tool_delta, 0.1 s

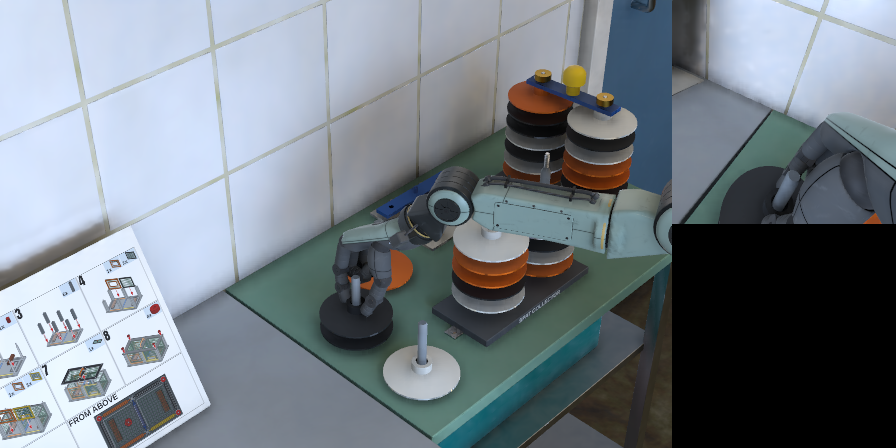R -1 1150 1374, -22 95 -21, -71 0 70, 16, tips 20 30 149, 21 77 150, 8 53 89, -13 49 79. Base. Camera 1213, -2 59 81, 100 3 0

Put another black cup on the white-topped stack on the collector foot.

R504499488500500500484t501513497i502490497m500500496r500500496 B500500500
